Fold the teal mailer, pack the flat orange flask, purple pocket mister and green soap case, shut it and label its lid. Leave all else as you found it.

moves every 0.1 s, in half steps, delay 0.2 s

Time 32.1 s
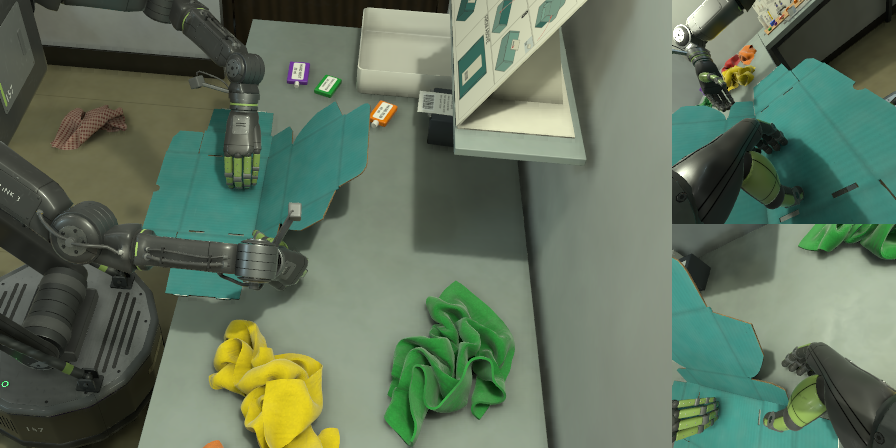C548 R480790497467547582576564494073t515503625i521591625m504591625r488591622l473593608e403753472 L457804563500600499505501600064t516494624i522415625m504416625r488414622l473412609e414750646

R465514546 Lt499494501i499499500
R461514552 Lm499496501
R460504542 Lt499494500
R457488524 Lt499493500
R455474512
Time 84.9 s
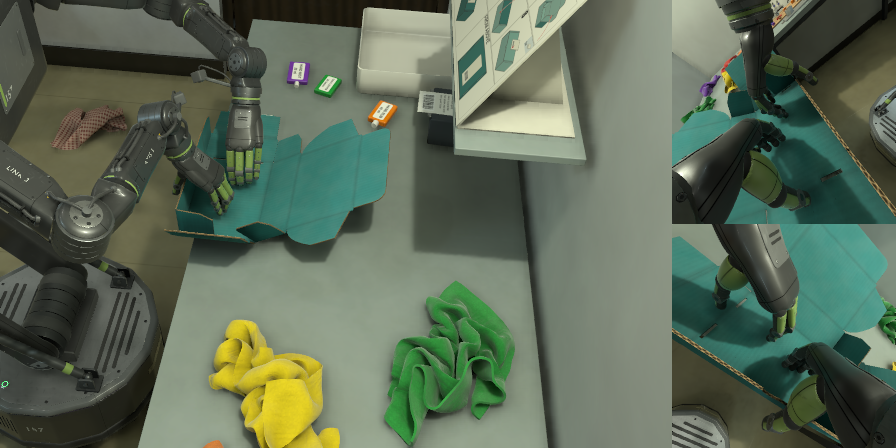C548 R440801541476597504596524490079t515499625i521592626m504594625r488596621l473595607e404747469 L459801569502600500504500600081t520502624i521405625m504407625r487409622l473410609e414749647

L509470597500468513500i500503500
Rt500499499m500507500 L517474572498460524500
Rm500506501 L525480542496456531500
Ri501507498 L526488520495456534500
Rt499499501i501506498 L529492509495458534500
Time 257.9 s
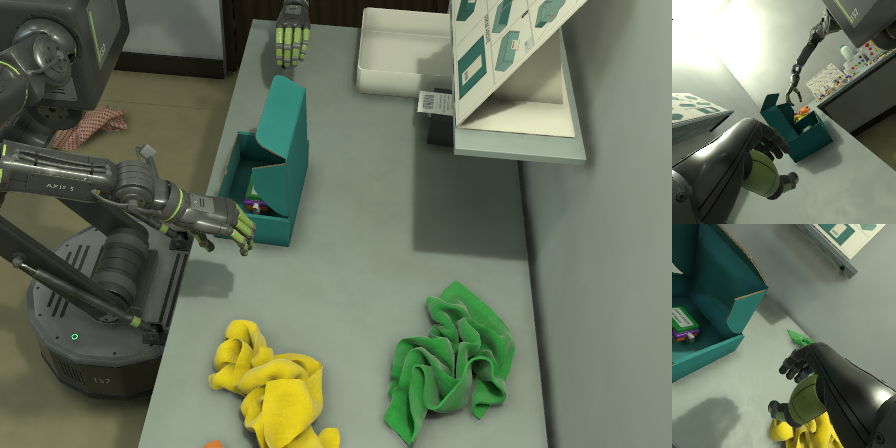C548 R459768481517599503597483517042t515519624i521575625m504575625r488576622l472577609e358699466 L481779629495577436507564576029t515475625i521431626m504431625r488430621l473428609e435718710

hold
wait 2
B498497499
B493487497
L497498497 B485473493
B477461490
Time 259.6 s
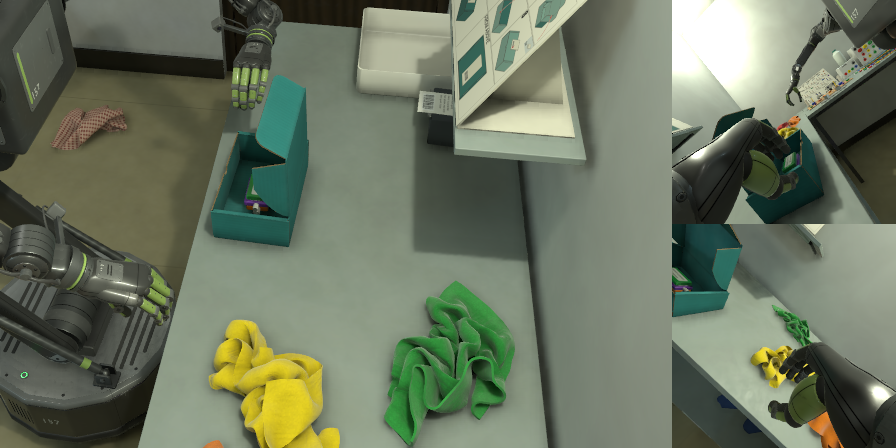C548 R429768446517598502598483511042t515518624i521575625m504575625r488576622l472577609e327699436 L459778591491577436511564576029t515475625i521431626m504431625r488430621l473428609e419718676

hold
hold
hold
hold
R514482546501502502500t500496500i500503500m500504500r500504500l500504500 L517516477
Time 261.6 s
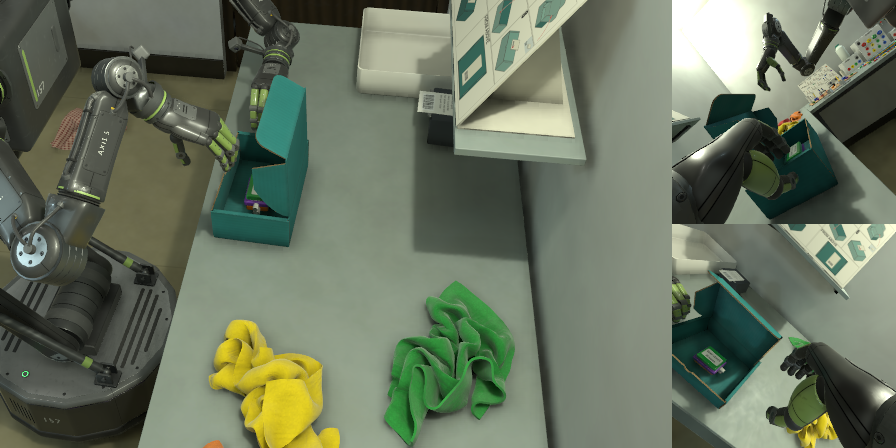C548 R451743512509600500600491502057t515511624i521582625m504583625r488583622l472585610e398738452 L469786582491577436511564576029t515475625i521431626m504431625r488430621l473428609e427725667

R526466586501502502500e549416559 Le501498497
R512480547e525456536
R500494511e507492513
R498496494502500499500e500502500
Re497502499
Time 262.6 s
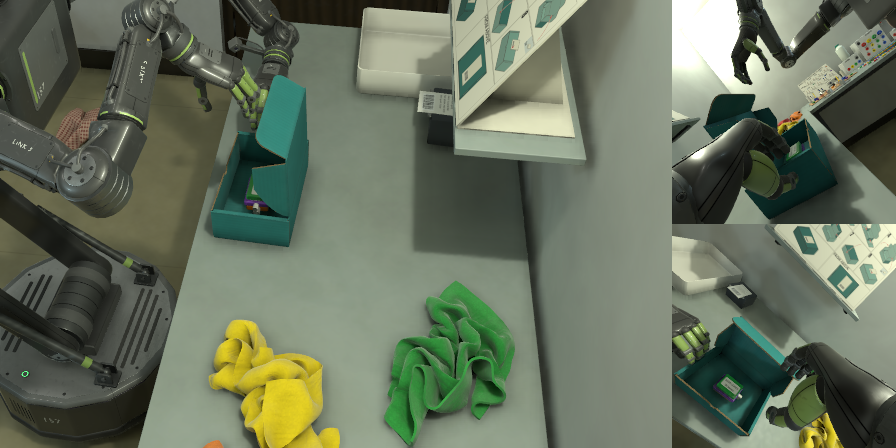C548 R458735535507600500600493500057t515511624i521582625m504583625r488583622l472585610e414717467 L469786582491577436511564576029t515475625i521431626m504431625r488430621l473428609e427725667

L497498497
R496498495 L497498497
hold
hold
hold
R540502524501508515500 L504512501500502500500
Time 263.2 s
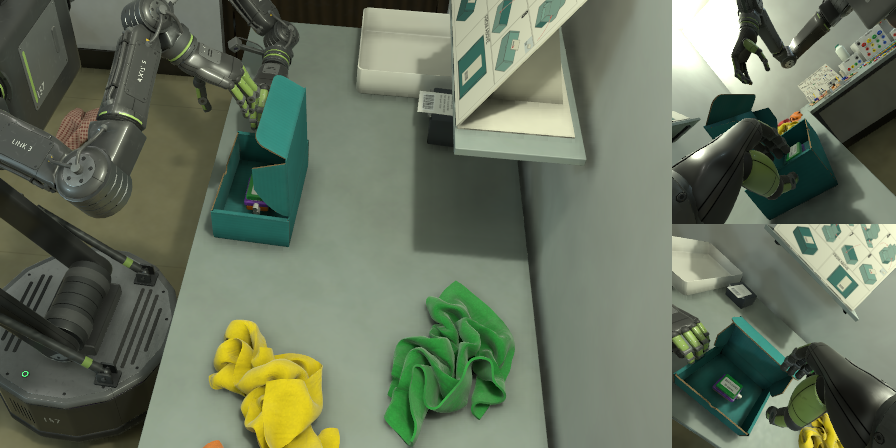C548 R458735535507600500600493500057t515511624i521582625m504583625r488583622l472585610e414717466 L469786582491577436511564576029t515475625i521431626m504431625r488430621l473428609e427725667

R581504550503514527500 L509526501
R596506562502514531500 L508528504500502500500
R593506558502514529500e536458602 L501522504
R585504548502512523500e526456599 L498524501
R583504536501510515500e521472601 L497528497i500503500
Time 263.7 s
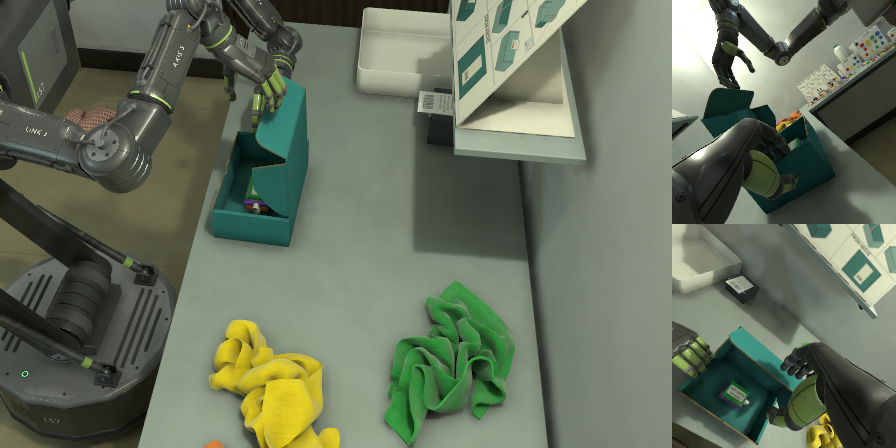C548 R472736543490599501599510492057t515511624i521582625m504583625r488583622l472585610e421715481 L470789582490576436512565575031t515475625i521430626m504429626r488430621l473428609e429728664

R576514528502506512500e512482595 L497532497i500504499m499507499
R560528521502502512500e503482582 Li500505499m499509500
R538536512503502514500e500488566 Li500507499
R512536504503502516500e500496542 L496528495i501508499m500512500
R490536501503500516500e501506515 Li501509499m500513499
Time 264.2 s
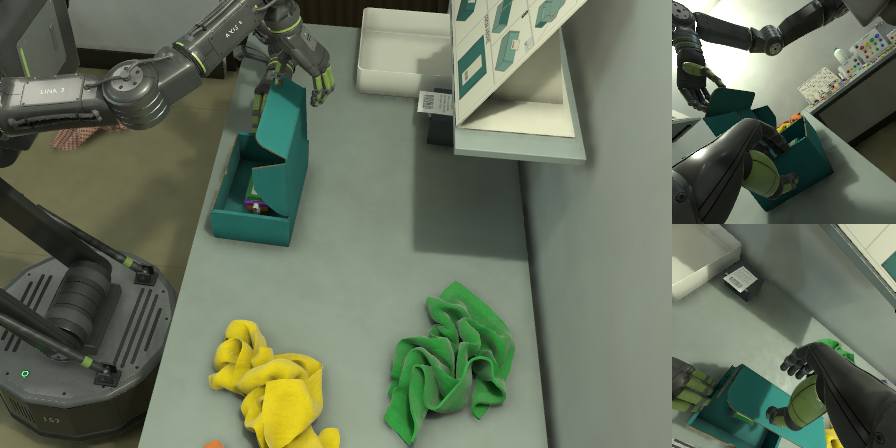C548 R491740554472596504595528486057t515511624i521582625m504583625r488583622l472585610e426706507 L470791583490574434513567573035t515476625i521426626m504424625r488430621l473428609e429730663

R477536500502500512500e500506487 Li500510499m500514498
R468536501501500508500e501512472 Li499511498m500515497
R467536503503500508500 Li499511498m500515497
R466536506503500508500 Li499511498m500516496r500499501
R465534504t500501500 Li500511498
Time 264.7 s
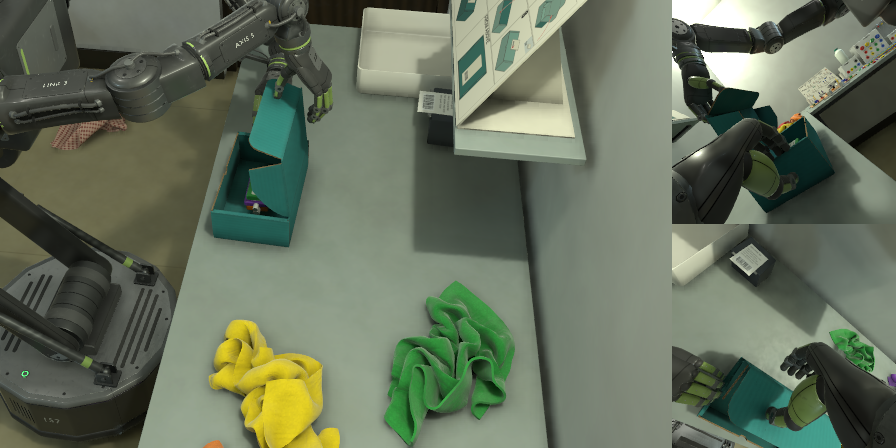C548 R488750556460592506590540486057t515510624i521582625m504583625r488583622l472585610e426707509 L470790582490574433513567573034t515476625i521428626m504426627r488431621l473428609e430730663

R463532504499500498500 Li500512498m501517495
R463530504497500486500
R462530505496500476500t500502500 Li499512498m501518495
R461528503495500468500 Li499513498m500518494r499497501
R463528504494500464500t501503500 Lm500519494r499496501
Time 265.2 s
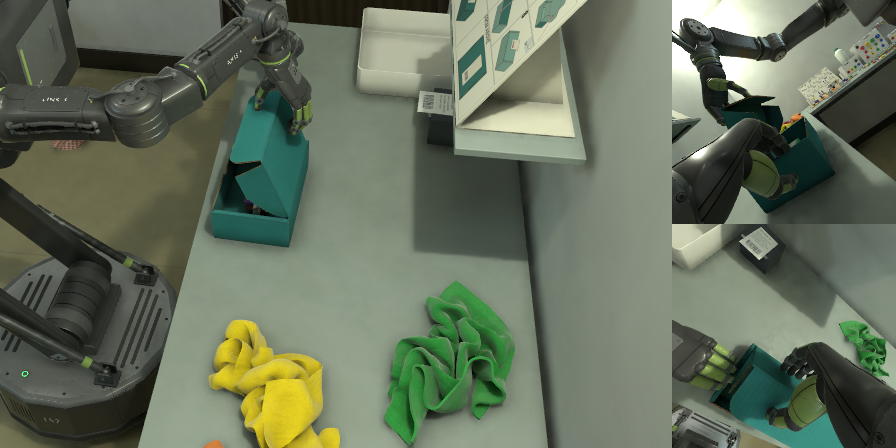C548 R479759557461592506591539486058t515509624i521582625m504583625r488583622l472585610e426713500 L471790582490574433513567573032t515476625i522429625m504427626r488432621l473428609e430730663

R467532503496500463500
R472536504496500463500 Lm501519493r500495501
R475540502493500462500t501503500 Li500513497m501520493
R477540502493500462500t501504500 Lr500494502
R482540502495500462500 Lm501520492
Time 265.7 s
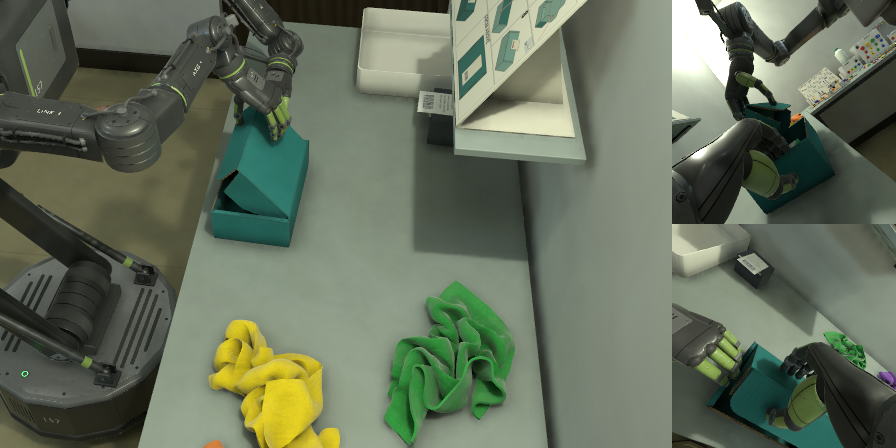C548 R470767559493600501598508484058t515509624i521582625m504583625r488583622l472585610e424716489 L470790582490574433513567573031t515476625i521430626m503428626r487433621l473428609e430730663

R484540502496500463500 Lm502520492r500493502
R486536503495500468500t500505500 Lm502521492r500492502
R490530501494500470500 Lm501521491
R487524500494500472500 Li499513497r499491502
R487518500496500476500t501505500
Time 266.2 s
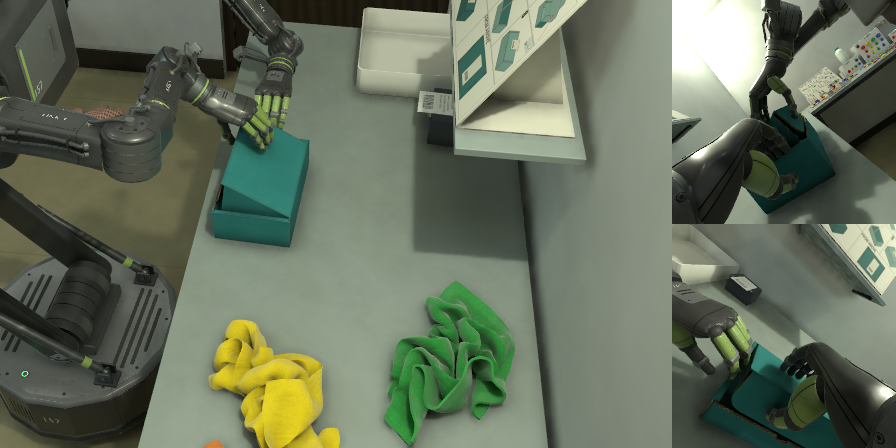C548 R465777559525597496595474485058t515509624i521582625m504583625r488583622l472585610e424722490 L471790582491574433513567573031t515476625i522431625m504429626r488433621l473428609e430730663

R494510500t501505501 Lm501522491r499490502
R502504499t501504501 Lm501522490
Ri500499501 Lr499489502
Rt501503500 Li499513497m501523490
Rt501502500 Lr498488503
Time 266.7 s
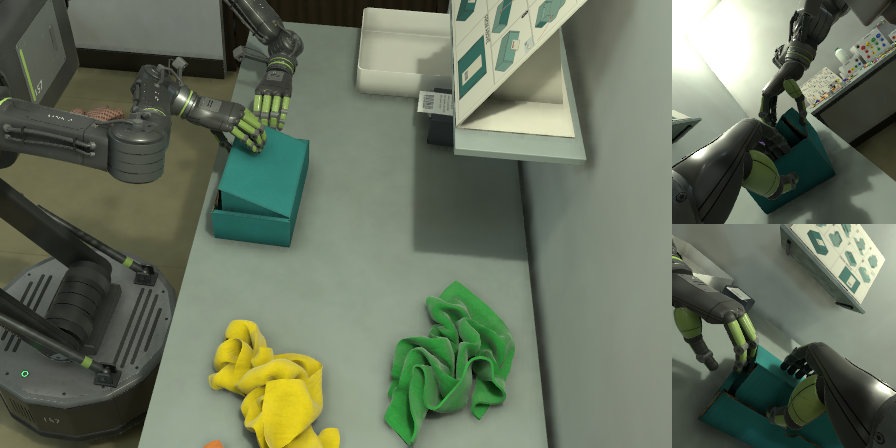C548 R463781560540591493590459486057t515512625i521584625m504584625r488583622l472585610e425726493 L471790582491574433512567573031t515476625i521431625m504429626r488433621l473428609e430730663

L494526502m501523489r498488503
Ri500498500m500498501 L493512505m500524489r498487503
R501500497501500504500 L493496509509500501500i499513497r499491502
R492500496502498516500 L493482515507498502500r500498500
R485506495503498527500t500502500m500498500 L495466534r501497500
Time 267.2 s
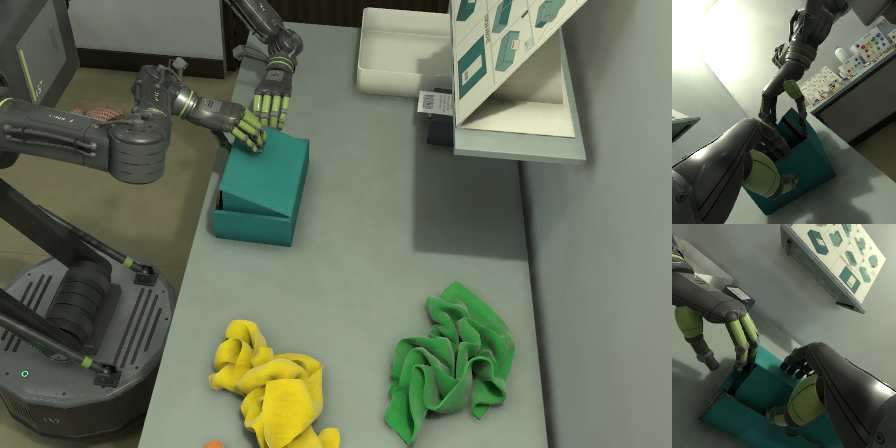C548 R463781560540592494590460486057t515511625i521583626m504584626r488583622l472585610e425726493 L470790582490575434512566574029t515476625i520433625m503431626r486427623l473428609e429729663

R481516494504500528500t499501499i500500499m500498499r500498500l500498500 L494454561i500507498m502519488r501496500
R481530494503502527500t499504499i499496499m499494499r500496500l500496500 L498454566i500504499m502517489
R485542493500502525500t499507499i499493500m499492499e497514492 L502470542i500502499m502515488
R488548489499502522500m499491500r500499500e498512494 L505482515501498497500i501501500m500514488
R498522494t499497500i500498500m500498500r500503500l500504500e499506498 Li501494502m500497500r500499500
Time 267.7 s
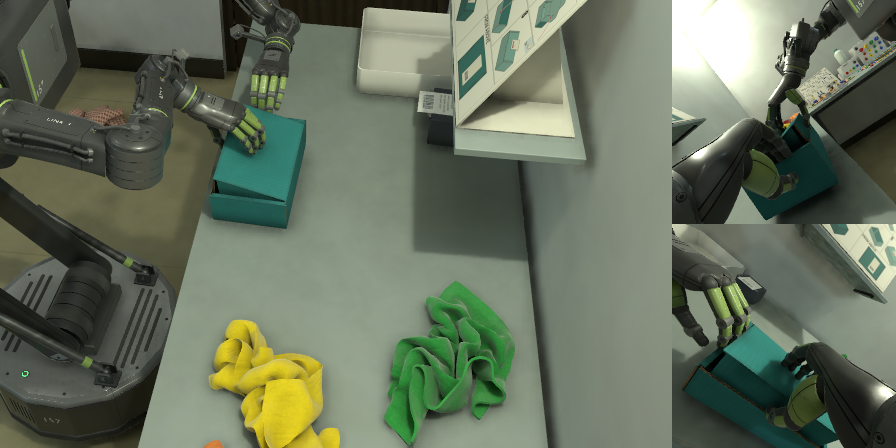C548 R459783560522598497597478486062t516511624i522588625m505588625r488581622l473582610e424726490 L469783593490576436511565575021t515475625i520440624m505438625r488430622l473428609e424724670

R499512496t498495500e500506500 Li501492502m499489506r500503499
Rt498495500e499508498 Li500493501m499487507r500504499
Rm499498501 Lm499488506
Rt500500501
Rt500501500
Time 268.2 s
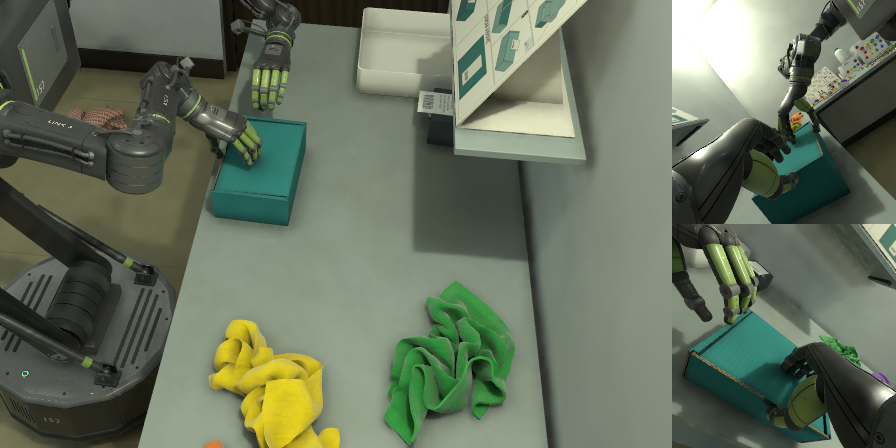C548 R458788560516599498598484486058t515510624i521583625m504584625r488583622l473585610e424728489 L470782594491576436511565576025t515475625i521432625m504438623r487430622l473428609e423723672

R497490499 L507496508499490498500t500507500i500492500m500491500r500493500l500493500
R498468501 L528494524497468497500
R497442497 L545492537497450497500
R494424483500498500500e496454476 L549490542496444495500
R490432455500496500500m500501499e484454448 L550488540496442495500e458504536
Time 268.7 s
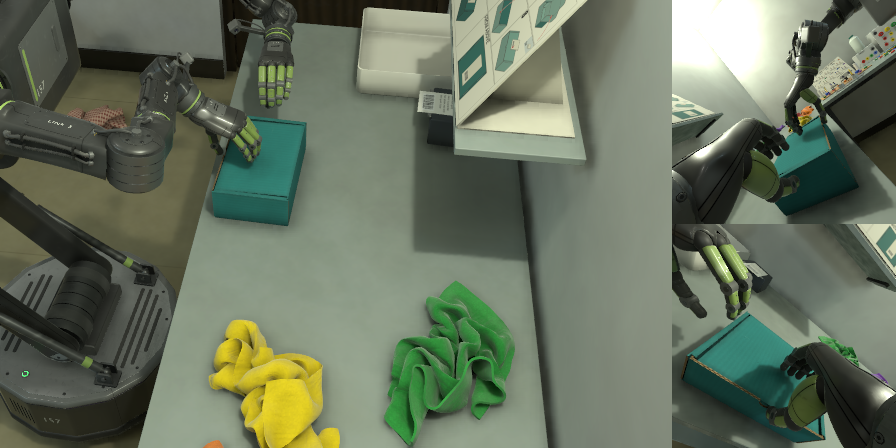C548 R458783560515599497598485486057t515511624i521583625m504582626r488583622l473585610e424727489 L474781598502576435500565576041t515481625i521425625m504425625r487424622l473422609e420723675

R485462422500494500500e468472416 L549490538494442496500
R484488402500492500500e453488396 L551490537494444496500
R482498396500490500500e440494396 L551492537496444495500
R483496404500490500500e434496403 L548492534496448495500
R485496422500492500500e437498423 L539492531496456495500
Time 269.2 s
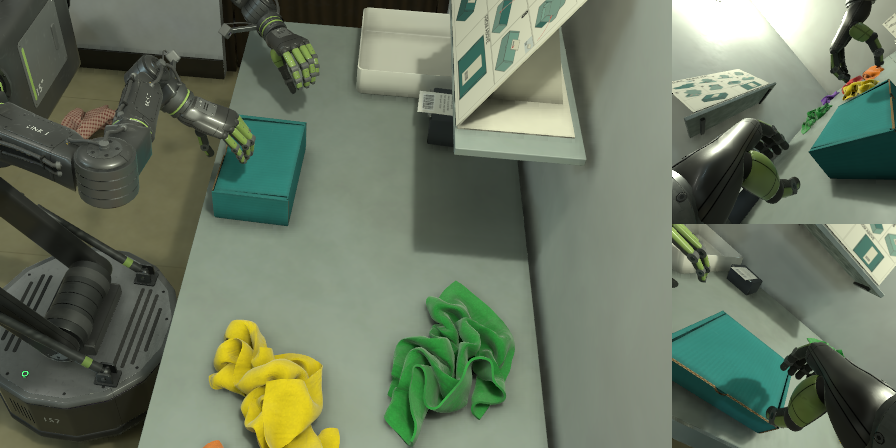C548 R455772542516599498598484491057t515511624i521583625m504583625r488583622l473585610e417718472 L491779609539572442464570562043t515482625i521424625m504424625r487423622l473421609e408725684

R487496433500494500500e441496436 L535492528498462494500
R487498439500496500500 L531496523499466496500e484544502
R492492448501496497500 L529488517499470496500e485544499
R490502455500496500500 L520500514499474498500e490540497
R491494457500496500500 L522488515499476496500e498522494
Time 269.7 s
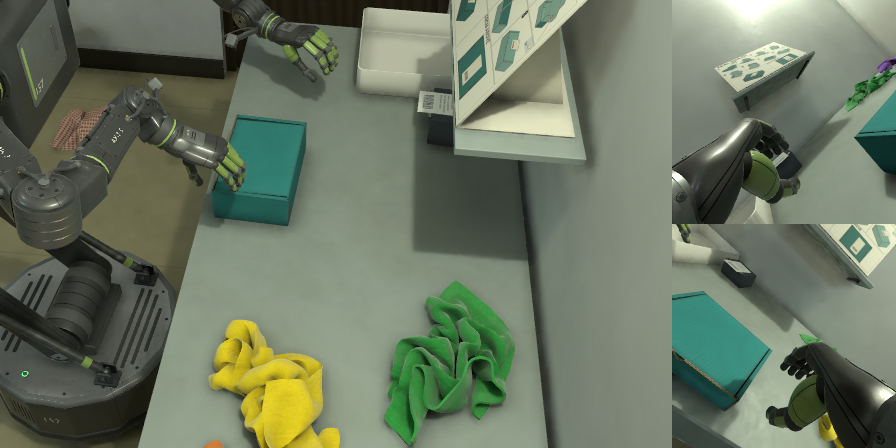C548 R452772522516599500599484498057t515511624i521583625m504583625r488583622l473585610e400717451 L502778618560569459446573542043t515482625i521424625m504424625r487423622l473421609e402734687

R489498457 L522494515499476496500e506510494
R489498445500496500500 L530494519497468497500
R487498420500492500500 L544490527496456495500
R482496402500492500500 L552490533496446495500
R480494397499492498500 L555492536497442497500
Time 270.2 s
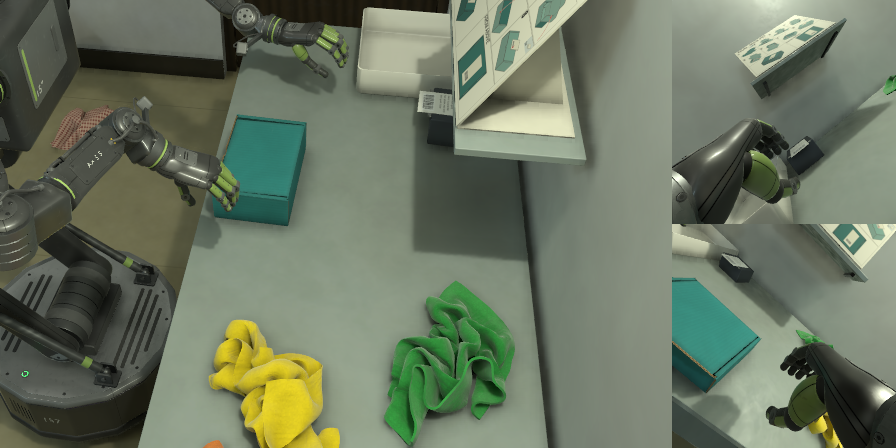C548 R450771509516599500599484502057t515511624i521583625m504583625r488583622l473585610e386718441 L510776623571566475438575524043t515482625i521424625m504424625r487423622l473421609e402740686

R483494398499490498500 L542494530497456499500
R484496400500490500500 L520496514499478498500
R486496424500494500500
R492496465
R497496492500498500500
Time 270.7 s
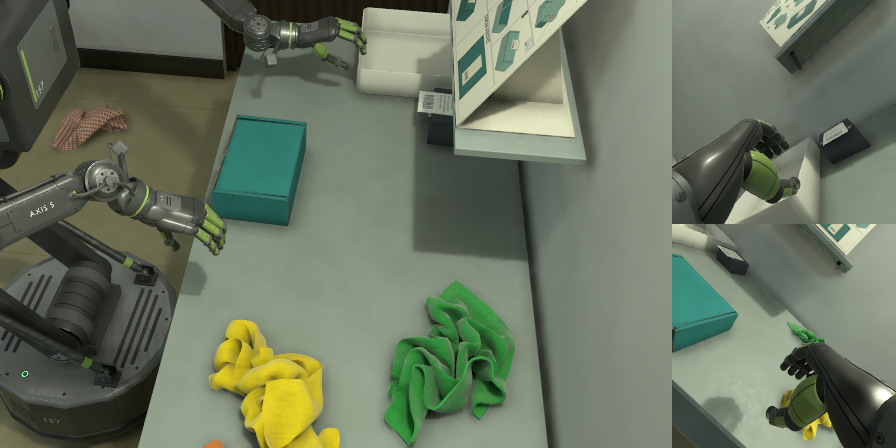C548 R445770481517599502598483510057t515511624i521583625m504583625r488583622l473585610e355720431 L521775631577564500436577500043t515482625i521424625m504424625r487423622l473421609e411742679

R499498503
hold
hold
hold
R497498503 L496496501
hold
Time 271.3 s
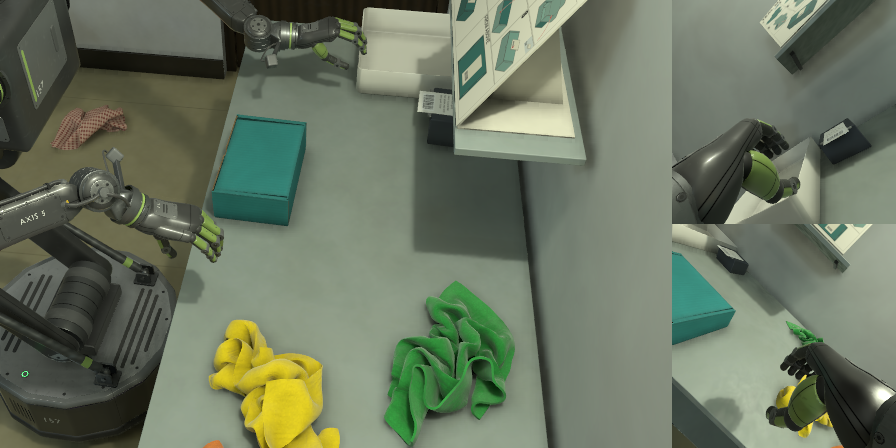C548 R445770479517599502598483511057t515511624i521583625m504583625r488583622l473585610e351720431 L521775631577564500436577500043t515482625i521424625m504424625r487423622l473421609e411742679

R499498503
hold
hold
B500501499
B503505489
B509513472
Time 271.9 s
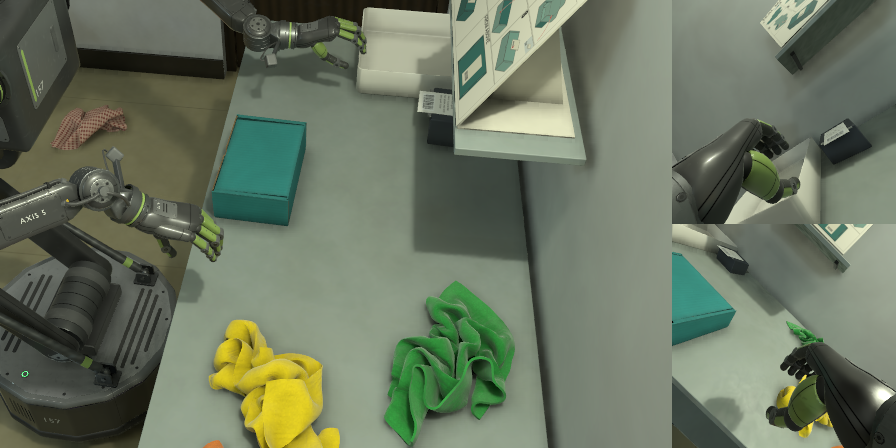C548 R445770479517599502598483511057t515511624i521583625m504583625r488583622l473585610e351720431 L520775631577564500436577500043t515482625i521424625m504424625r487423622l473421609e411742679

L501500504 B513520457
B515523452
B513520458
B508512474
hold
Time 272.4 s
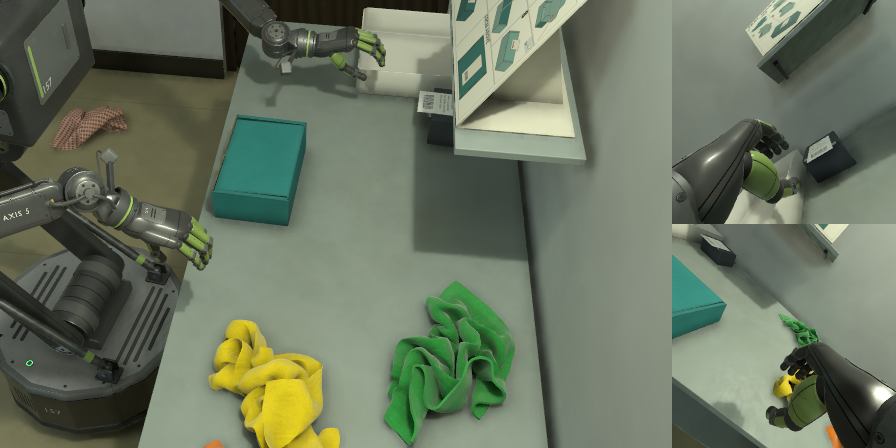C548 R440770475517599500599483500057t515511624i521583625m504583625r488583622l473585610e342720438 L533775618576564491436577507043t515482625i521424625m504424625r487423622l473421609e429742678

hold
hold
hold
hold
hold
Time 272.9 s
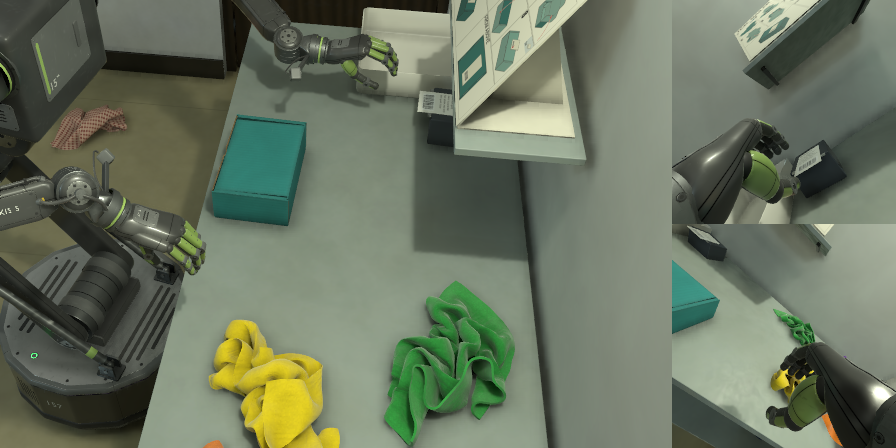C548 R438770473517598499598483495057t515511624i521583625m504583625r488583622l473585610e338720441 L537774611576564488437577510043t515482625i521424625m504424625r487423622l473421609e437742677

hold
hold
hold
hold
L521526499498500488500
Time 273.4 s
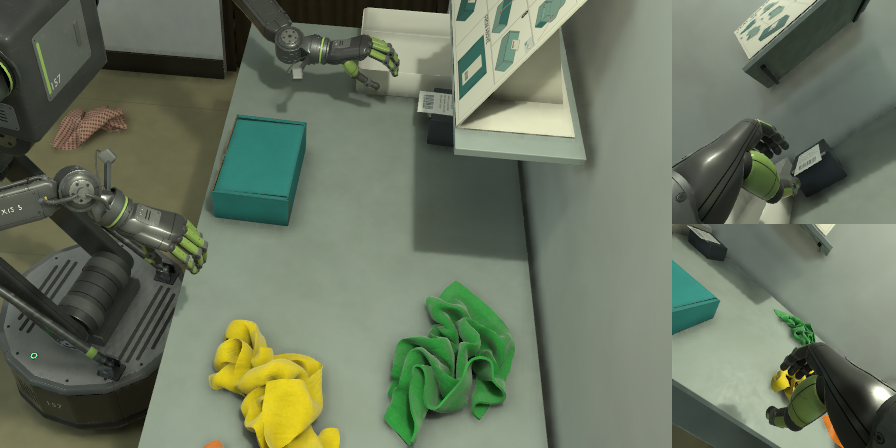C548 R439770474517599499598483496057t515511624i521583625m504583625r488583622l473585610e338720441 L537775612576564488437577510043t515482625i521424625m504424625r487423622l473421609e437742676

L544554497496500476500
L549570495495500474500
L543562495496500476500
L522538496498500484500
hold
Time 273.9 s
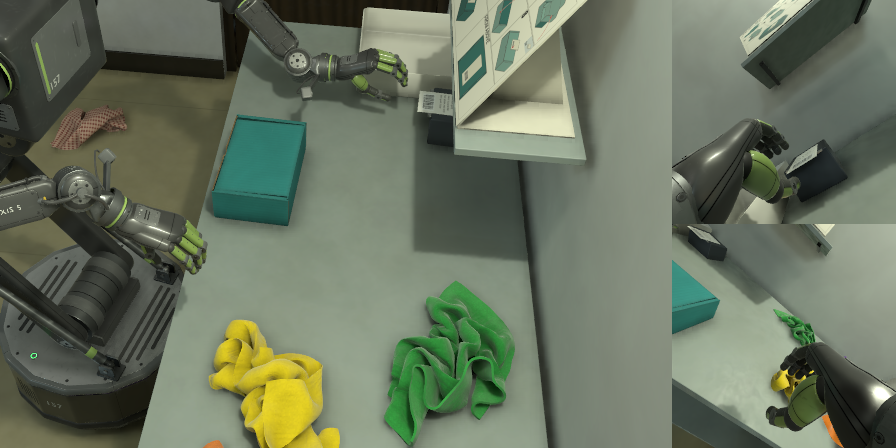C548 R439770473517599499598483496057t515511624i521583625m504583625r488583622l473585610e338720441 L545784611584553487448585508043t515482625i521424625m504424625r487423622l473421609e440752668

hold
hold
L520498497
L540498494
L542498492
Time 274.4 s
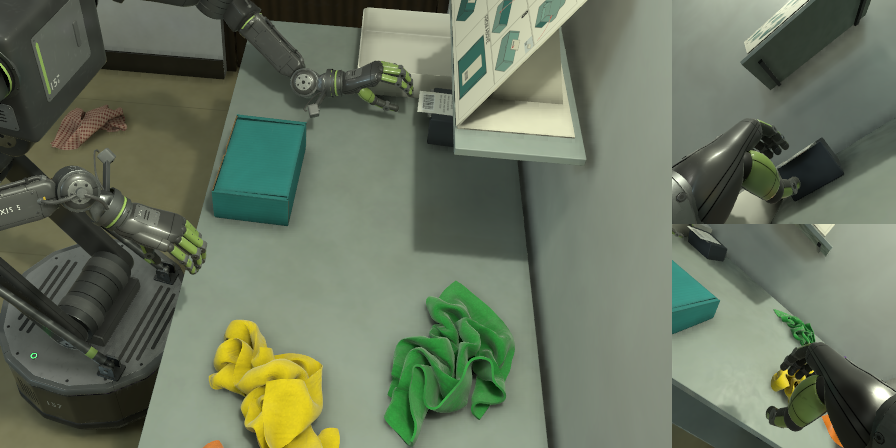C548 R438770473517599499598483496057t515511624i521583625m504583625r488583622l473585610e338720441 L548789610587547486454588507043t515482625i521424625m504424625r487423622l473421609e441756662

L534498494
L527498497
L523496498
L513496500
hold
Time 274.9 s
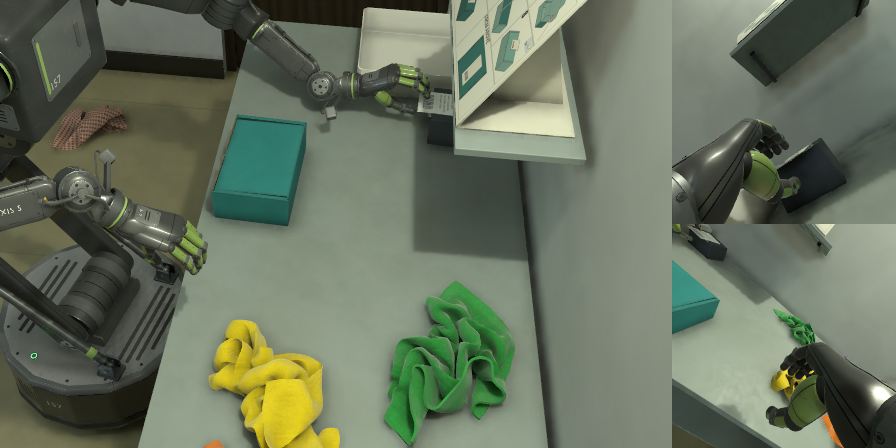C548 R439770473517599499598483496057t515511624i521583625m504583625r488583622l473585610e338720441 L559789609587547486454588507043t515482625i521424625m504424625r487423622l473421609e445757653

L498498501
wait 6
Lt500493500i500505500m500505500r500505500l500505500
hold
Lt500493500i500505500m500505500r500505500l500505500
Lt500495500i500505500m500505500r500505500l500505500
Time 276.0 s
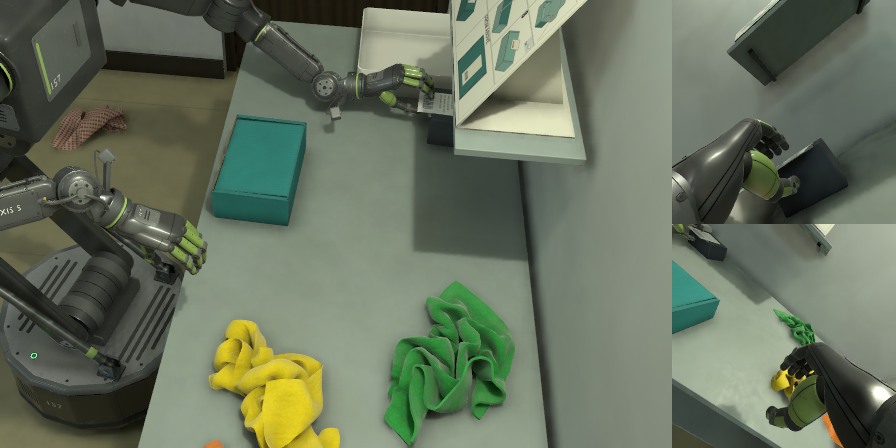C548 R439770473517599499598483496057t515511624i521583625m504583625r488583622l473585610e338720441 L560789608587547486454588507037t515479625i521426625m504426625r487426622l473424609e446757650

Lt500495500i500505500m500504500r500505500l500505500
Lt500495500i500505500m500505500r500505500l500505500
Lt500495500i500505500m500505500r500505500l500505500
Lt500495500i500505500m500505500r500505500l500505500
Lt500495500i500505500m500505500r500505500l500505500
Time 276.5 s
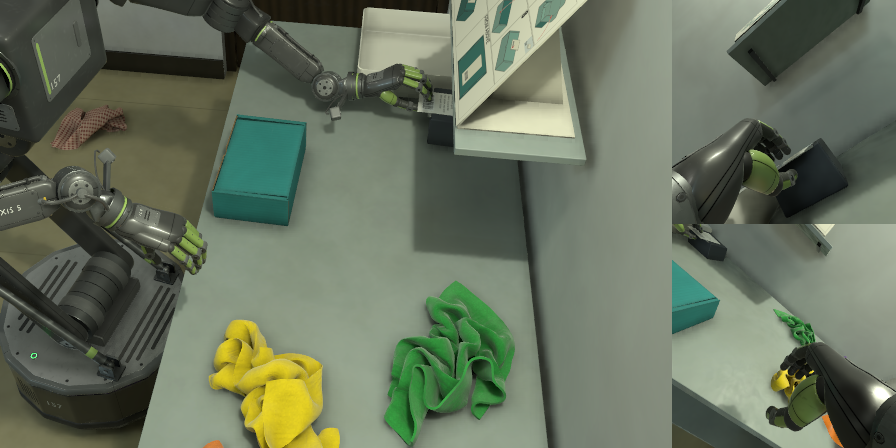C548 R439770473517599499598483496057t515511624i521583625m504583625r488583622l473585610e338720441 L560789608587547486454588507021t515470625i521434625m504434625r487434622l473432609e446757650

Lt500495500i500505500m500505500r500505500l500505500
Lt499495500i500505500m500505500r500505500l500505500
Lt499495500i500505500m500505500r500505500l500505500
Lt500495500i500505500m500505500r500505500l500505500
Lt500495500i500501500m500502500r500505500l500505500
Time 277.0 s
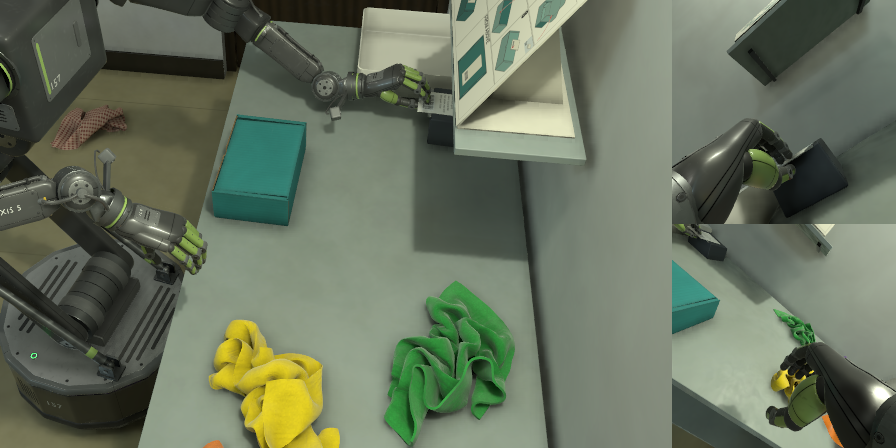C548 R439770473517599499598483496057t515511624i521583625m504583625r488583622l473585610e338720441 L560789608587547486454588507006t515463625i521442626m504442625r487442622l473440609e446757651

Lt501494498i500503499m500501499r500505500l500505500
L501500502t501491496i500505498m500502498r500502499l500503500
Lt501489496i499508497m500505498r500503499l500502500
Ll500502500
Lt501489497i499508498
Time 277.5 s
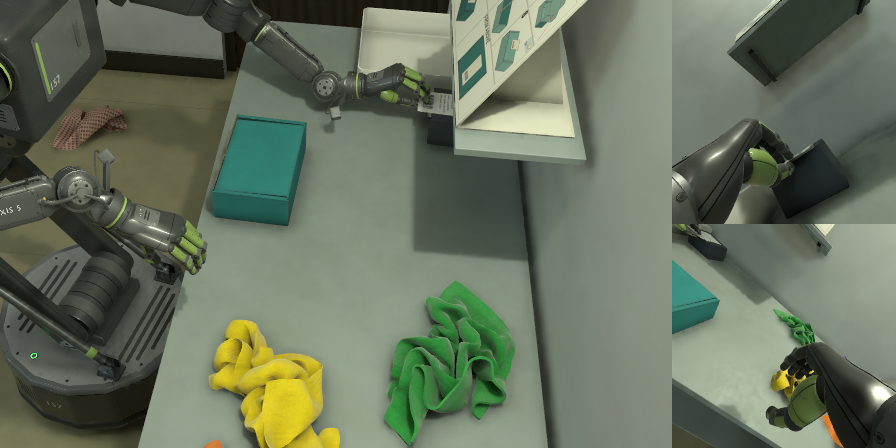C548 R439770473517599499598483496057t515511624i521583625m504583625r488583622l473585610e338720441 L561788609587547486454589508000t515459624i521444626m504444625r487446622l473447609e446757650

R512498521501500502500t500512500i500488500m500489500r500488500l500490500 L496496501t501488496i500508497m501505498r501503499
R531500553502498506500 L494484502t501487495i500509497r501504498e501488515
R546500575501496510500t500512500i500488500m500489500r500488499l500491499 L486464503499500498500t502487495m501505498e496482531
R550498582501496510500t500510500i500489500m500489500r500489499l500490499 L472438506497500492500t502486494i499509496e489480548
R548498583503498508500t500509500i500494500m500490500r500495500l500490500 L455426503496500489500t502486494i499510496m500505498e480478558
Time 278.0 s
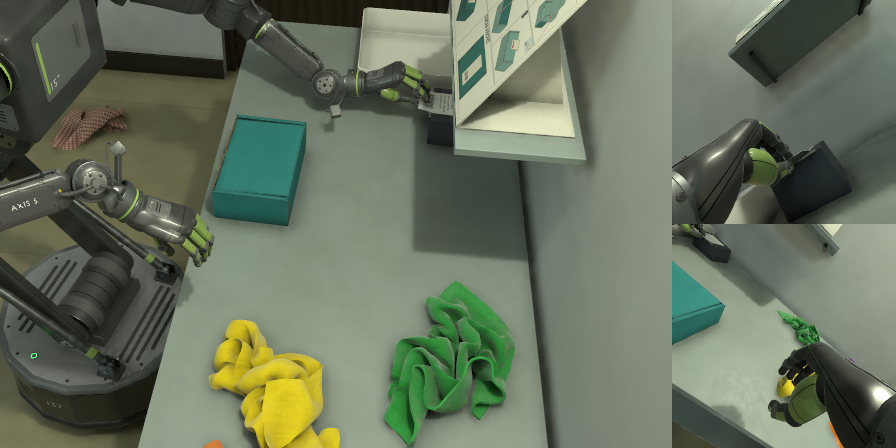C548 R443771481514599501599486497037t515521624i521572625m504573625r488572622l473576610e345719440 L560786608588546487454589508000t515457624i521446625m504445625r487448621l473449609e447756651

R548500583503498508500t500503500i500496500m500496500r500496500l500495500 L439426496498500488500r500500501
R550502580503496509500t500503500i500497500m500497500r500497500l500497500 L424442482499500492500
R550502580503496509500t500503499i500498500m501500500l500498500 L413466469
R550500580503496509500t501512496i500494498m501497499r500499500e596490544 L406484461501500502500
R550500580503496509500t500503499i500498500m500499500e593488552 L403488460499500504500r500501499
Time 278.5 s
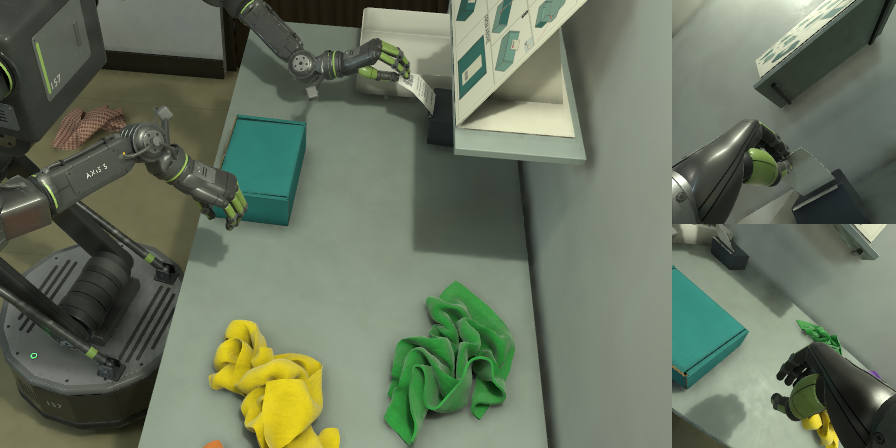C548 R457771503504600504600496500018t515530624i521563625m504563625r488563621l473566609e375717445 L545770607591539486461592506000t515456623i521446625m504445625r488450621l473449609e441751666

R551500578503498508500t501508498i500496499m500498499e586490557 L403488460499500504500
R549500578505498507500t501512496i499493498m500496499 L401488461501500504500
R550500580505496507500t500497501i500501500m500500501 L403486460501500504500
R550502580503496509500t499490504i500506502 L403490460501500504500e497506497
R537500561503498508500t499489504 L402490458501500504500
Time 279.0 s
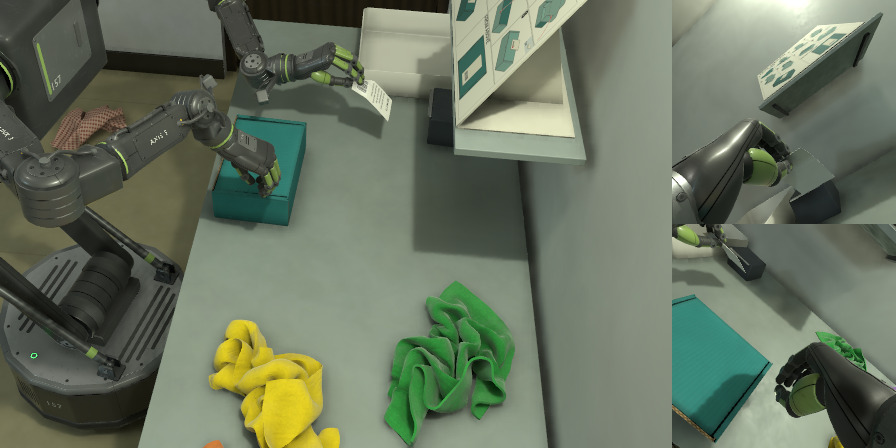C548 R471772526495600507600505503000t516543620i521556623m504559624r488563621l473564609e399715460 L518767596589543487458590506000t515456623i521446625m504445625r488451620l473449609e436751673

R516498526m500501500 L402488458499500504500
R501498502m500501500 L402490456500500506500
L402488456501500504500
L403490454501500504500
L410492449501498504500
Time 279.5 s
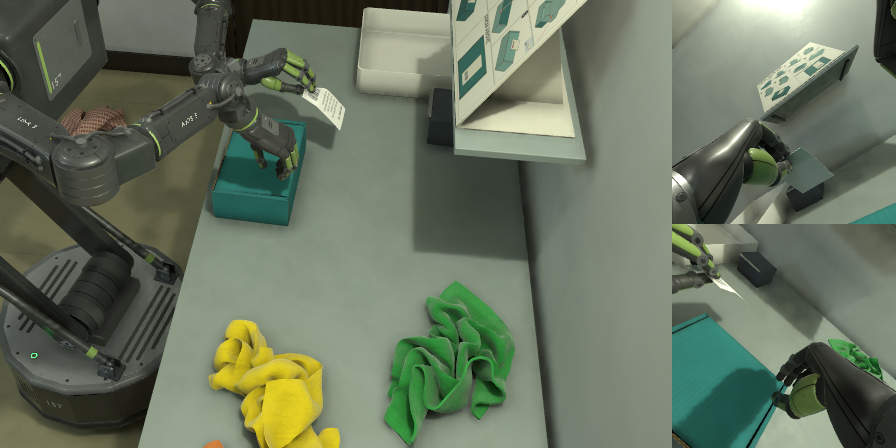C548 R478772536490599508599509504015t515532625i521562626m504562625r488563621l473564609e410716471 L492764585587547487453588507000t515456623i521446625m504445625r488451620l473449609e435756671

L423500438501498504500e516552420
L444508420e513554404
R497498499 L462516405t502487495m500506497e493564396
L475522400e485558397
L485516422
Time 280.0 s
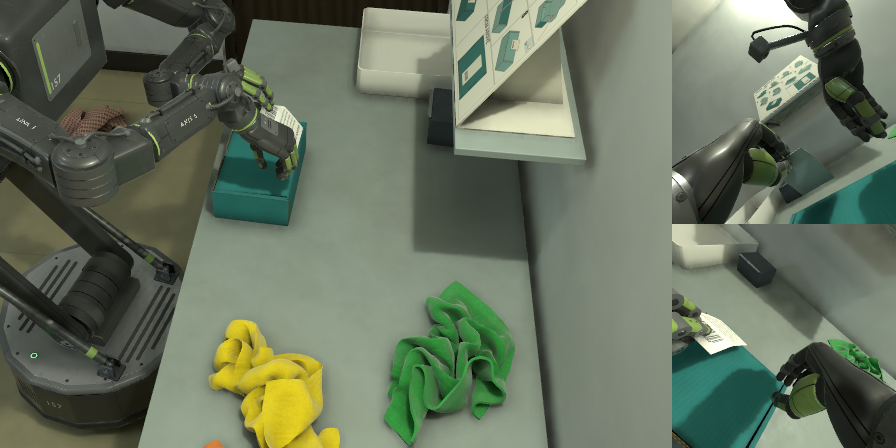C548 R478772536491599509600509504016t515532625i521562626m504562625r488563621l473564609e410716471 L472765568586550488451587507000t515456623i521446625m504445625r488451620l473449609e437769653

L494506464
L498500494498502501500
hold
hold
L498498501
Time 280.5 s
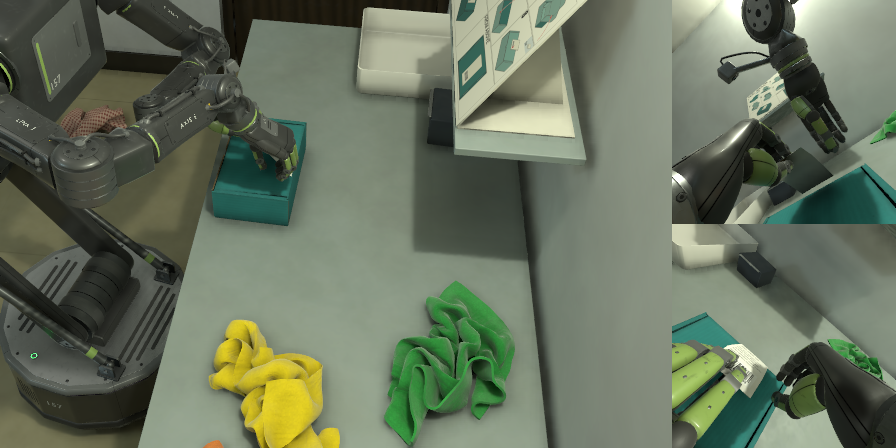C548 R478773536491599509600509504016t515532625i521562626m504562625r488563621l473564609e410716471 L470768554586550488451587507000t515457624i521446625m503446625r488451620l473449609e435778636

hold
R499498498
hold
hold
hold
L485506501
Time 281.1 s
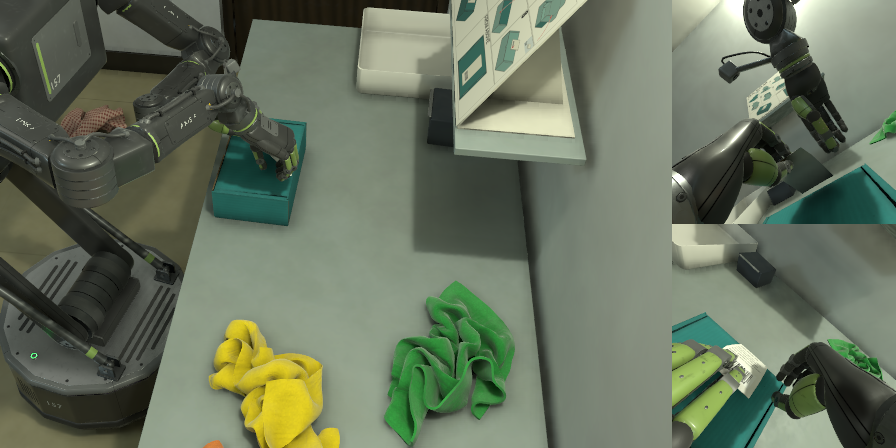C548 R478773536491599509600509504016t515532625i521562626m504562625r488563621l473564609e410716471 L470768555586550488450587507000t515457624i521446625m503446625r488451620l473449609e435777636

L473516503e477520502
L471522502e466530506
L473524503500502500500e470524506
L476526504
L480528503
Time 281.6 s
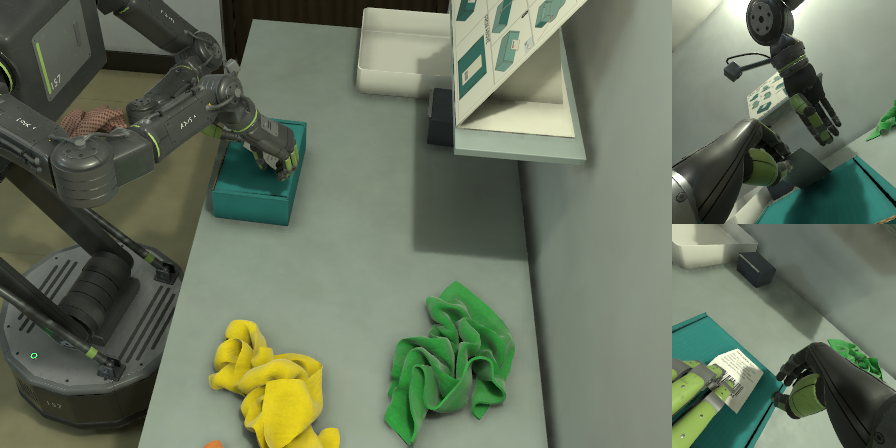C548 R478773536491599509600509504016t515532625i521562626m504562625r488563621l473564609e410716471 L465772555586550488450587507000t515457624i521446625m503446625r488451620l473449609e431781637

L482532502
L484530502
L490518501t501488495i499510496m501506497
hold
L498498501
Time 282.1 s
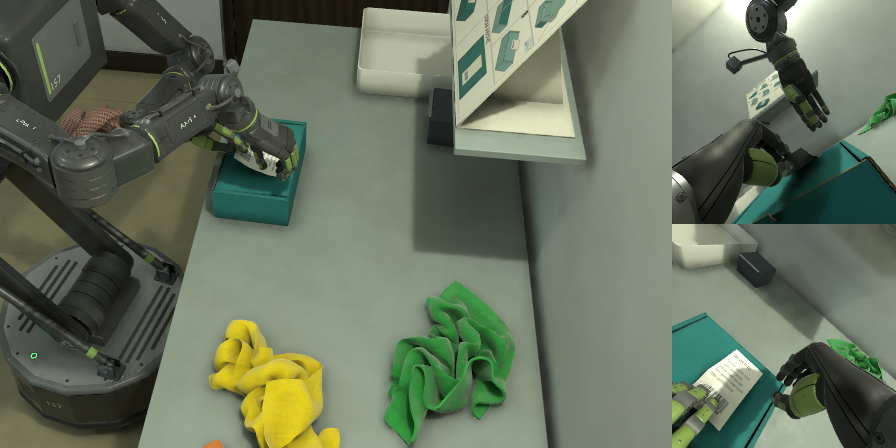C548 R478773536491599509600509504016t515532625i521562626m504562625r488563621l473564609e410716471 L460780556586550487450587507000t515457624i521446625m503446625r488451620l473449609e426785638

hold
R498498507
R499500534
R500502566
R501506582e536496555
